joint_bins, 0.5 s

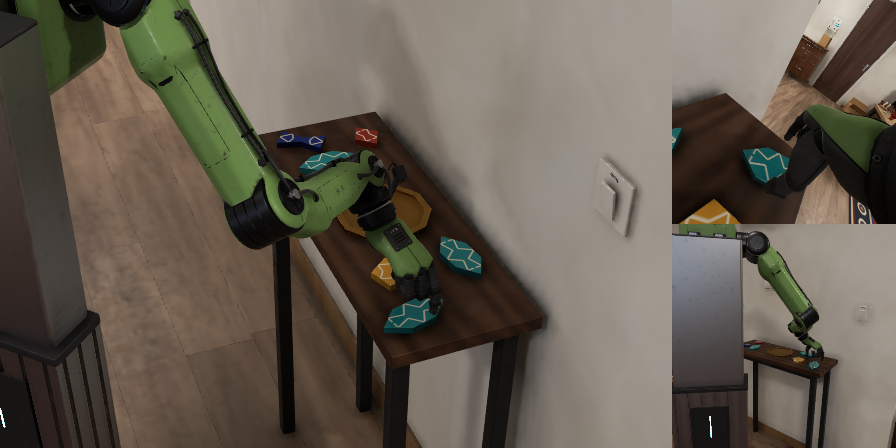R joints -17 38 91 -91 127, 265 -514 52, 8 -11 -99, -49 -87 6, 46, tips 15 5 125, 15 88 125, 6 44 74, -10 40 66. Torso joints 901. Base. Camera -1042 -989 1209, 73 35 -59, 43 -90 0

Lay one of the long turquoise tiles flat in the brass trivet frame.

133 121 110 144 124 102 128 130 128 128 125 128 129 128 128 129 128 128 128 128 128 128
